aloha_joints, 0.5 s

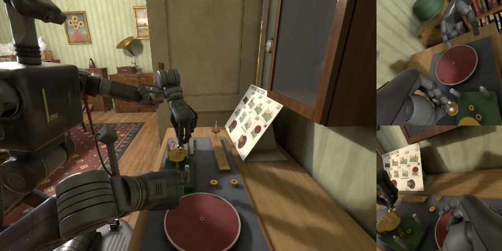R joints 26 31 11 102 81 -83 22, 496 -242 146, -11 81 -57, 99 14 0, 47, tips 15 4 124, 16 89 125, 6 44 74, -10 40 66, -22 39 60. L joints 77 15 -58 92 64 -77 6, 525 -55 165, 1 -1 -100, -51 86 -1, 0, tips 16 -41 123, 24 -53 125, 7 -53 125, -10 -43 56, -22 -41 51. Torso joints 202. Base. Camera 568 -627 431, -3 94 -35, 100 2 -3
[1.337, 0.266, -1.021, 1.607, 1.111, -1.346, 0.111, 0.00, 0.016, -0.041, 0.123, 0.024, -0.053, 0.125, 0.007, -0.053, 0.125, -0.010, -0.043, 0.056, -0.022, -0.041, 0.051, 0.463, 0.545, 0.192, 1.781, 1.415, -1.452, 0.381, 0.49, 0.015, 0.004, 0.124, 0.016, 0.089, 0.125, 0.006, 0.044, 0.074, -0.010, 0.040, 0.066, -0.022, 0.039, 0.060, 0.202, 0.000, 0.000, 0.000]

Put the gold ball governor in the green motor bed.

[1.231, 0.258, -1.077, 1.643, 1.022, -1.269, 0.138, 0.00, 0.016, -0.048, 0.121, 0.022, -0.048, 0.123, 0.006, -0.049, 0.123, -0.010, -0.043, 0.055, -0.021, -0.041, 0.051, 0.463, 0.545, 0.191, 1.782, 1.415, -1.451, 0.382, 0.49, 0.015, 0.004, 0.124, 0.016, 0.089, 0.125, 0.006, 0.043, 0.075, -0.010, 0.040, 0.067, -0.021, 0.039, 0.059, 0.202, 0.000, 0.000, 0.000]
